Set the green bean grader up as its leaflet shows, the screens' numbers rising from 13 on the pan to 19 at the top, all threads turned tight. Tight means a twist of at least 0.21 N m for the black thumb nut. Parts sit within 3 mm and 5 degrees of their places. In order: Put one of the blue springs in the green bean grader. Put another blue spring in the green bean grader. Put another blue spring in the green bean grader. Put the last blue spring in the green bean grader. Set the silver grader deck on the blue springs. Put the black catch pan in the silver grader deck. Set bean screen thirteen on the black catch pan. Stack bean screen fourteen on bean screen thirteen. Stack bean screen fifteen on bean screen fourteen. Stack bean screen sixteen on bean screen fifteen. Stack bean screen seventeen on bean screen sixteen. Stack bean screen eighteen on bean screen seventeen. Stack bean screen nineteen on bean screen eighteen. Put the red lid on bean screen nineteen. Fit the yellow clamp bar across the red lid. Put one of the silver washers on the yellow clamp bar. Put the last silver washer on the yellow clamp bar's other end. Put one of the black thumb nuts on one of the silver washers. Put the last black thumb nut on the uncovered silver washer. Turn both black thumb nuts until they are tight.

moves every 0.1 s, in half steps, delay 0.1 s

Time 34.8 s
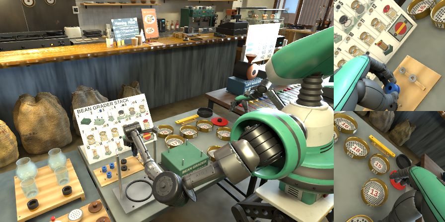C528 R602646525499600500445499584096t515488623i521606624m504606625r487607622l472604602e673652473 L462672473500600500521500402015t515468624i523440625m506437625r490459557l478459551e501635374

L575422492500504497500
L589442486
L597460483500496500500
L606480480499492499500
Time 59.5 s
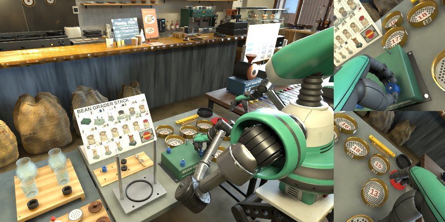C528 R602646525499600500445499584096t515488623i521606624m504606625r487607622l472604602e673652473 L545676474500600502569502427015t515468624i524440626m506437625r490458556l478458551e520653385

L500510500
hold
L500502500
hold
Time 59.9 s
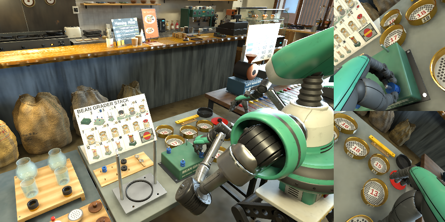C528 R602646525499600500445499584096t515488623i521606624m504606625r487607622l472604602e673652473 L546678474500600502569502427014t515468624i524440626m506437625r490458556l478458551e520653384

hold
Lt501487496i498508497m500506497r500499500
Lt500496499i499503499m500502499
Lt500501500i500499500m500499500r500501500
Lt500501500i500499500m500499500r500501500
Lt500502500i500498500m500498500
Lt500502500i500498500m500498500
Lt500505500i500493500m500494500r500500501l500501501
Lt500507500i500491500m500493500r500502503
Lm500495500r500501506l500501504
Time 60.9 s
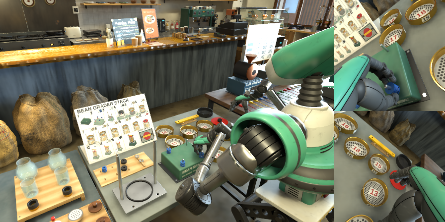C528 R602646525499600500445499584096t515488623i521606624m504606625r487607622l472604602e673652473 L546678474500600502569502427023t515472624i524436626m506433625r490458556l478458551e520653384

Ll501503505
Lm501500500r500500503l501501506
Lr500500502
L500496500r500500502l500499503
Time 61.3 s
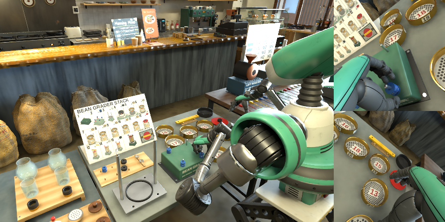C528 R602646525499600500445499584096t515488623i521606624m504606625r487607622l472604602e673652473 L546678474500600502569502427034t515478624i524429626m506428625r490459562l478461556e520653384

L500480500r500500502
L500460500t500501500i500498500m500499500r500500502
L494446500r500500502l501501501
L484440499500498500500
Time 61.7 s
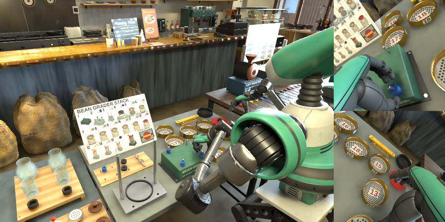C528 R602646525499600500445499584096t515488623i521606624m504606625r487607622l472604602e673652473 L545674474500600502569502428035t515478624i524428626m507428625r490460565l478460559e520653385

L458444498500496500500m500499500
L431450497500494500500
L407462493499492499500e460472481
L392470490499490499500
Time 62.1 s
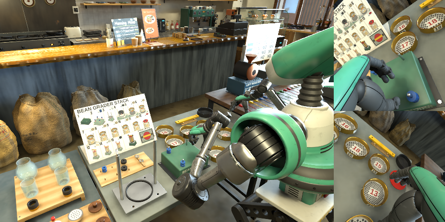C528 R602646525499600500445499584096t515488623i521606624m504606625r487607622l472604602e673652473 L537663474500600503571502429037t515479624i524427626m507427625r490460566l479461560e517650386

L387478490500492500500
L385482491499494501500
L385482489499494501500
L385482489500494500500
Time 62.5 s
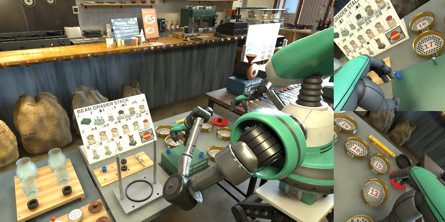C528 R602646525499600500445499584096t515488623i521606624m504606625r487607622l472604602e673652473 L514658472500600501574501433037t515479624i524427626m507427625r490460566l479461560e509644380

L385486489
L384488490501496501500e474470475
L384490490501496501500e476470479
L384492490500496500500
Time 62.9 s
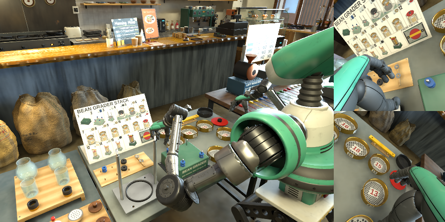C528 R602646525499600500445499584096t515488623i521606624m504606625r487607622l472604602e673652474 L490655470500600501576501436037t515479624i524427626m507427625r490460566l479461560e504638374

L385498491500494500500
L387506493501492501500
L388516494501490501500
L390528498499488501500
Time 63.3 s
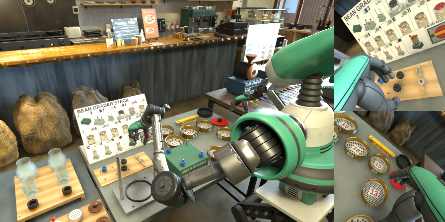C528 R602646525499600500445499584096t515488623i521606624m504606625r487607622l472604602e673653474 L466655468500600501579500439037t515479624i524427626m507427625r490460566l479461560e500634373

L394542503499484501500
L402556505500480503500
L410570504500478503500
L415576501500478503500
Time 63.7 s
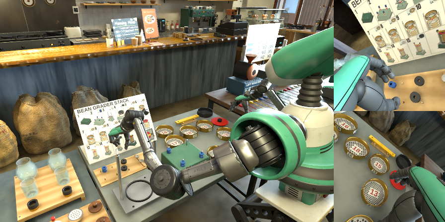C528 R602646525499600500445499584096t515488623i521606624m504606625r487607622l472604602e673653474 L444663468501600500585500448037t515479624i524427626m507427625r490460566l479461560e500632380

L422578497500480503500
L432572492500484503500
L449554489499490501500
L467534490500494503500
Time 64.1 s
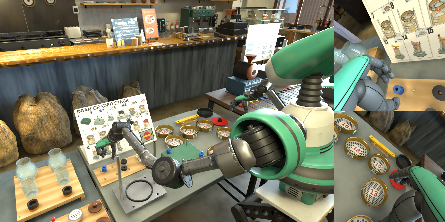C528 R602646525499600500445499584096t515488623i521606624m504606625r487607622l472604602e673653474 L427679468501600500592499460037t514479624i524427626m507427625r490460566l479461560e501631390

L483516495
L491508497
L496502499500500500500
hold
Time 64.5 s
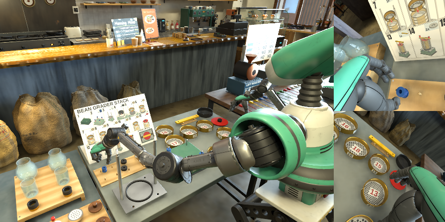C528 R602646525499600500445499584096t515488623i521606624m504606625r487607622l472604602e673653474 L422683466500600500593500462037t514479624i524427626m507427625r490460566l479461560e501630393

hold
hold
L501512501
L501526501
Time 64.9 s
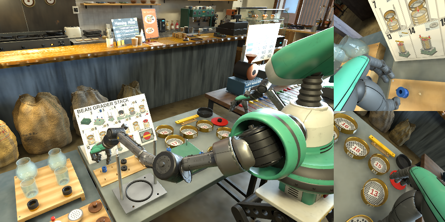C528 R602646525499600500445499584096t515488623i521606624m504606625r487607622l472604602e673653474 L422684466500600500593500462037t514479624i524427626m507427625r490460566l479461560e501630393

L501538501
L500540500500498500500
L500536500
L500528500
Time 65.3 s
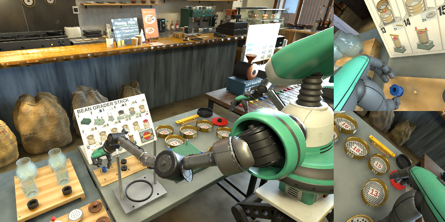C528 R602646525499600500445499584096t515488623i521606624m504606625r487607622l472604602e673653474 L422691466500600500593500463037t514479624i524427626m507427625r490460566l479461560e502631396

L500516500
L500504500
hold
Lt500497500i500504500m500503500
Lt500495500i500506500m500505500
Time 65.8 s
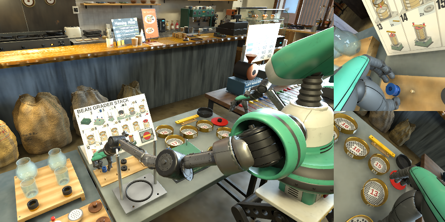C528 R602646525499600500445499584096t515488623i521606624m504606625r487607622l472604602e673653474 L422694466500600500593500463037t514479624i524427626m507427625r490460566l479461560e503631397

Lt500495500i500506500
Lt500495500i499506500m500505500
Lt500496500i500506500m500505500
Lt500496500i500506500m500505500
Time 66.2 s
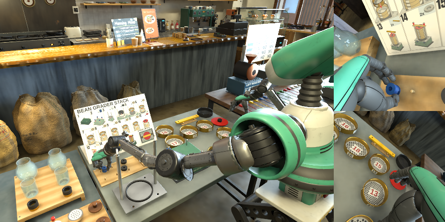C528 R602646525499600500445499584096t515488623i521606624m504606625r487607622l472604602e673653474 L422694466500600500593500463024t515473624i524435626m507433625r490460566l479461560e503631397

Lt500496500i500506500m500505500
Lt501500500i500506500m500505500
Lt501494499i499503499m500502499l500500499
Lt501487496i499505497m499504497r500500497l500500498
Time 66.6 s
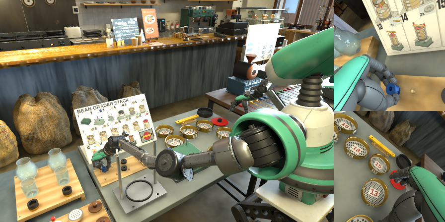C528 R602646525499600500445499584096t515488623i521606624m504606625r487607622l472604602e673653474 L422694466500600500593500463018t515472625i524440626m507438626r490460566l479461560e503631397

Lt501480494i498506497m499506497l501500497
Lt501483494m499507497r500500497
Lt501484495i498509498m500509497r500500497l501499497
Li499509497r500500497
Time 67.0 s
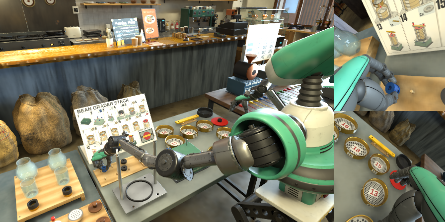C528 R602646525499600500445499584096t515488623i521606624m504606625r487607622l472604602e673653474 L422694467500600500593500463015t515468624i524440625m506437625r490460563l479461557e503631397

Lr500500497l500500498
L500498497r500500497l500500498
L500482500
L500466500r500499497l500499498
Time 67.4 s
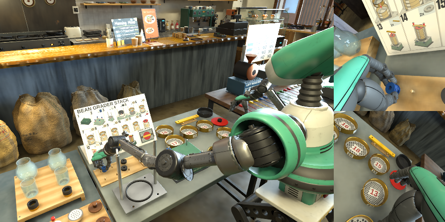C528 R602646525499600500445499584096t515488623i521606624m504606625r487607622l472604602e673653474 L422694466500600500593500463015t515468624i525441625m506437625r490460559l479461554e503631397

L510452504501502501500
L527450510500506500500
L547438515500512500500r499499499l500499499e491506458
L564426518500518500500
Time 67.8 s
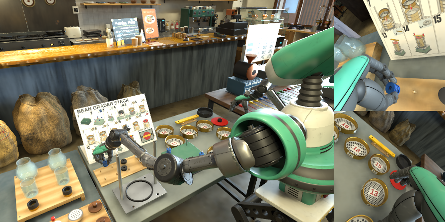C528 R602646525499600500445499584096t515488623i521606624m504606625r487607622l472604602e673653474 L425684467500600500592500461015t515468624i525441625m506437625r490459557l479460552e502632393

L575418512500522500500
L579414505500524497500r500498499l500499499
L582416499500526497500
L585422499500526497500
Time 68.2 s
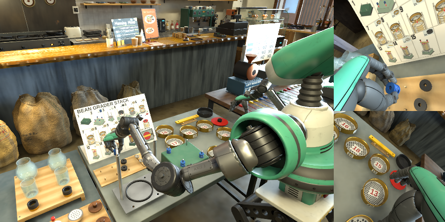C528 R602646525499600500445499584096t515488623i521606624m504606625r487607622l472604602e673652474 L441668469499600500585501447015t515468624i525441625m506437625r490457556l478458551e500633382

L592434503499522499500
L599446510499516499500
L608462521
L611478530
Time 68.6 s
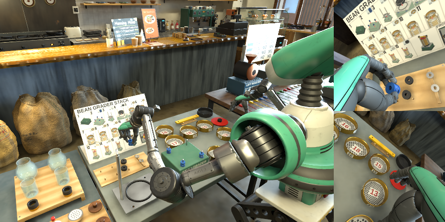C528 R602646525499600500445499584096t515488623i521606624m504606625r487607622l472604602e673652474 L460655470499600500577501436015t515468624i525441625m506437625r490457556l478458551e500633376

L611492538500498497500
L608500544500496497500
L605506547499492499500e522518552
L607510548500490500500e526516559
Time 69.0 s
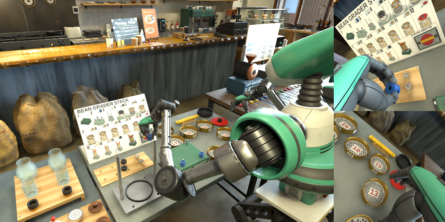C528 R602646525499600500445499584096t515488623i521606624m504606625r487607622l472604602e673652474 L483654478500600500578501437015t515468624i525441625m506437625r490457556l478458551e503637382

L605514550500488500500
L605516550500488500500
L602516550499488499500
L602514550499486499500
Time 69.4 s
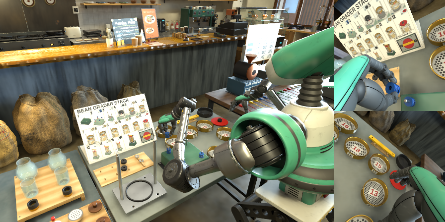C528 R602646525499600500445499584096t515488623i521606624m504606625r487607622l472604602e673652473 L505657488499600500583501444015t515468624i525441625m506437625r490457556l478458551e510641394

L598512548500486500500
L591510544500488500500
L570508532500490500500e536498546
L545504519500494500500
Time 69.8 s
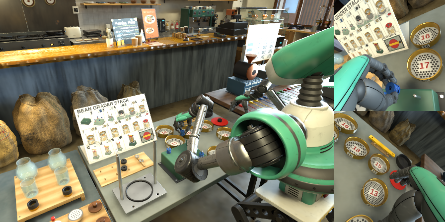C528 R602646525499600500445499584096t515488623i521606624m504606625r487607622l472604602e673652474 L524659498500600500588500453015t515468624i525441625m506437625r490457556l478458551e521643409

L523502511
L511500506500498500500
hold
hold
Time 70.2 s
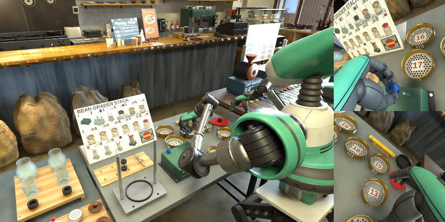C528 R602646525499600500445499584096t515488623i521606624m504606625r487607622l472604602e673652474 L529660500500600500589500455015t515468624i525441625m506437625r490457556l478458551e524642413

hold
L501518499500500503500
L501534499500500506500t500485495m500510495
L501538499497500506500
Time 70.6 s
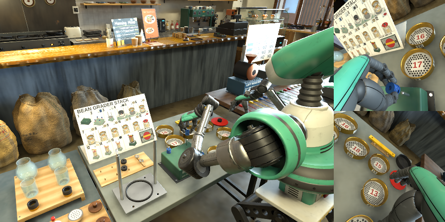C528 R602646525499600500445499584096t515488623i521606624m504606625r487607622l472604602e673652474 L529662500498600500589501455015t515468624i525441625m506437625r490457556l478458551e524642413

L501532499499500504500
L501526499
L499524499
L500530500
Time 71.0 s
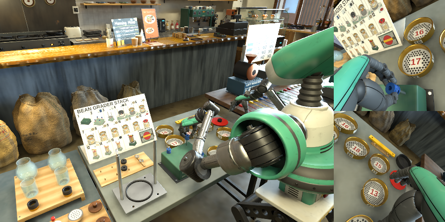C528 R602646525499600500445499584096t515488623i521606624m504606625r487607622l472604602e673652474 L529668500496600499589503455015t514469624i524441625m507438625r490457556l478458551e525645411

L500538500
L500538500
L500532500
L501522499
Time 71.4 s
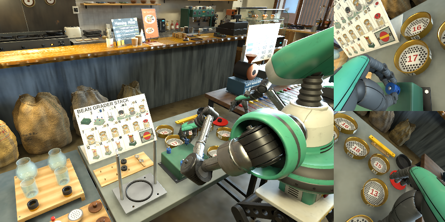C528 R602646525499600500445499584096t515488623i521606624m504606625r487607622l472604602e673652474 L529676500496600499589503455015t514469624i524441625m507438625r490457556l478458551e526647410

L501510499t501489497i498504499m499506498
L500502500
hold
hold
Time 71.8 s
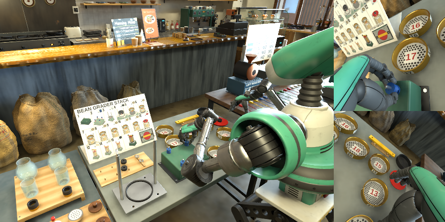C528 R602646525499600500445499584096t515488623i521606624m504606625r487607622l472604602e673652474 L529678500496600499589503455015t514469624i524440625m506437625r490457556l478458551e527647409

hold
Rr500499500
Ri501500500m501500500r500480501l501492504
Ri502500500m502500500r501448487l503463506
Ri502500500r502438457l507439486
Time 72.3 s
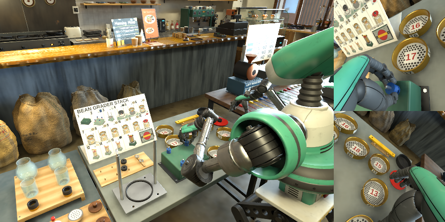C528 R602646525499600500445499584096t515488623i522605624m504606625r487594623l472599605e673652474 L529678500496600499589503455015t514469624i524440625m506437625r490457556l478458551e527647409

Rr502458447l506447460
Rr502486461l505474456
Rr501499487l501496474
Rr500500498l500500492
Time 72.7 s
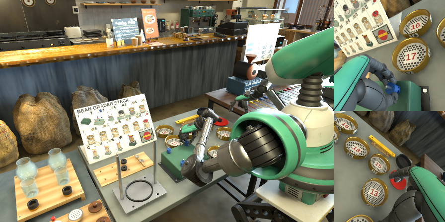C528 R602646525499600500445499584096t515488623i523606624m506606625r490540569l479538567e673652474 L529678500496600499589503455015t514469624i524440625m506437625r490457556l478458551e527647409

Rr500500498l500500498 Lt501492498i499504499m500505498
Rr500501497l500500498 Lt500497499i500501499m500502499
Rr500500498 Lt500501500i500499500m500499500
Rr500500499l500500498 Lt500501500m500499500
Rl500500498 Lt500502500i500498500m500498500
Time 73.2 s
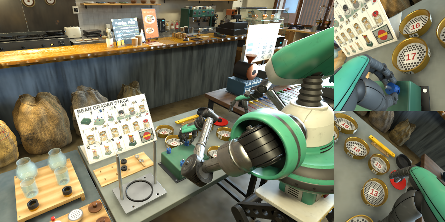C528 R602646525499600500445499584096t515488623i523606624m506606625r490540567l479539562e673652474 L529678500496600499589503455017t514470624i524440625m506437625r490457556l478458551e527647409

Lt500502500i500497500m500498500
Lt500506500i500492500m500494500r500501501l500501501
Lt501506500i500491500m500493500r500501502
Lt501504500m500495500r500502506l501502505
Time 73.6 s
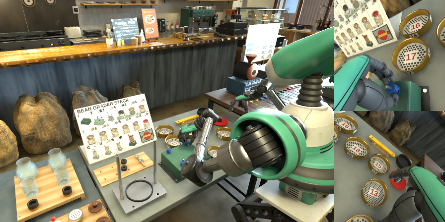C528 R602646525499600500445499584096t515488623i523606624m506606625r490540567l478539560e673652474 L529678500496600499589503455024t514473624i524436625m506433625r490457556l478458551e527647409

Lr500501504l501501503
R497500497t500503501i500494501m500497500 L500498500r500501506l501501506
R486500489497498503500t500508501i500489501m500492500 L500482500r500501505
R469498478496498507500t500512501i501486501m500488500 L499462499t500502500i500498500m500498500l500501504
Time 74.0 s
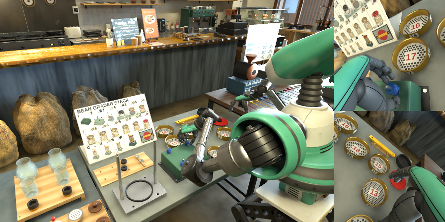C528 R601646525499600500445499584096t515488623i523604625m506606625r490540567l478539560e673652474 L529678500496600499589503455034t515477624i524429625m506428625r490459561l479460556e527647409

R447498462493498510500t500512500i501488500m500488500 L496446496501502499500e485484507
R429500450492496511500t500511500i500489500m500488500 L487440490501504499500r500500501
R417500442490494516500t500512500i500489500m501488500 L464436479507510496500
R413500437490494516500t500514500i500488500m501488500 L443438467510514493500
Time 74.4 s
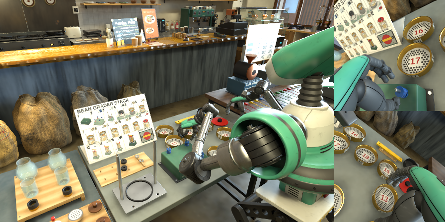C528 R591646517493600496444500583071t515503624i524587626m506591625r490540567l478539560e667654473 L528668499496600500589503454037t515479624i524427625m506427625r490460566l478461559e524645410

R412498436489494517500t500512500i500490500m500488500 L426446453513520490500
R410500437487494516500t500510500i500495500m500493500 L413454446514522489500
R412502439487494516500t500502500i500497500m500495500 L407462443514524489500e442488399
R412502439487494516500t500502500m500497500 L406468442514524489500e449480397
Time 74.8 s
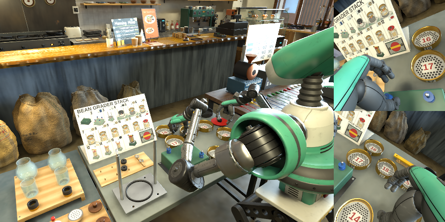C528 R573646504482598487440500580043t515517624i524575626m506577625r490540567l478539560e655657470 L514657491503600509582502443038t515479624i524427625m506426625r490460566l478461560e513644396

R414502439487494516500t500502500i500497500r500500499l500500499e465500493 L406474439513522490500
R414502439487496519500t501513498i499493499m500493498r500500497l501500498e477492512 L406478439511522489500
R413502440487496519500t500502500i500499500m500498500r500500499l500500499e479490516 L406480439510522490500
R413504440486494517500t500498500i500502500m500501500r500500501e475488514 L405484440510522490500
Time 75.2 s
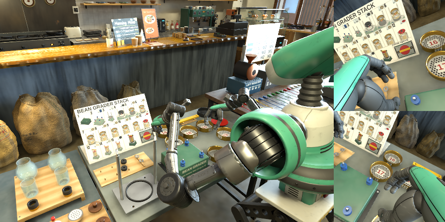C528 R554647491472594478437500578034t515522624i524571625m506572625r490540565l479539559e647657469 L495651478513598516571502430038t515479624i524427625m506426625r490460566l478461560e504639375

R413502440485494519500m500503501l500500501e473486516 L405484437510522490500
R413504440485496519500e476482524 L406486436508522489500
R413504440483496520500i500501500e476476530 L407488435508522489500
R413504440483494520500e473472530 L409490436507522487500
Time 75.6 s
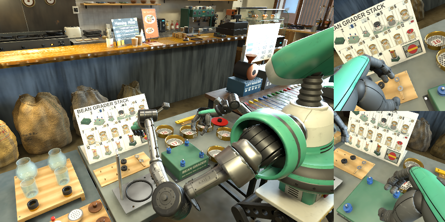C528 R535647478463587467434500575037t515521624i524573625m506573625r490540566l478539560e641654473 L475648466523595519559502419038t515479624i524427625m506426625r490460566l478461560e501633360

R413506440483494520500e469470529 L412492433507522487500
R414506442482494519500e461476515 L412492430507522487500
R414504442482494519500e450490488 L413494426507522484500
R413504440483494517500e444502468 L419496423505522483500
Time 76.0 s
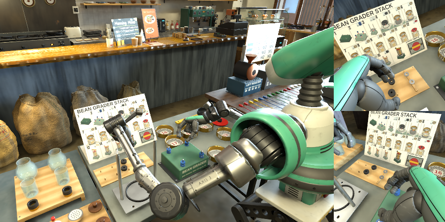C528 R516648465454577456431500572038t515520624i524573625m506573625r490540566l479539560e633649478 L457646452535592520546502411038t515479624i524427625m506426625r490460566l478461560e499629357

R416506443486494514500e442500462 L428498416507520482500
R423504450489494511500e446494467 L440502410508518477500
R443502461492494509500e460486486 L459504407508516472500
R463500475496496507500e476480505 L483508408508514469500
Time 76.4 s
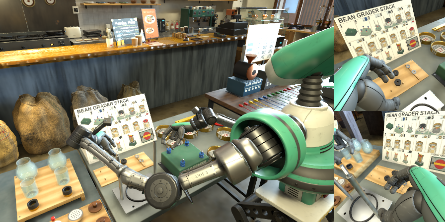C528 R499649452450567445427501568038t515520624i524573625m506573625r490540566l479539560e621648472 L442645435550584519533502406038t515479624i524427625m506426625r490460566l478461560e495622363

R482500490e489482514 L505514421507512467500
R491498497499500501500e494486511 L515518436505508469500
Re499494507 L511520460503506477500
L504516482501506484500
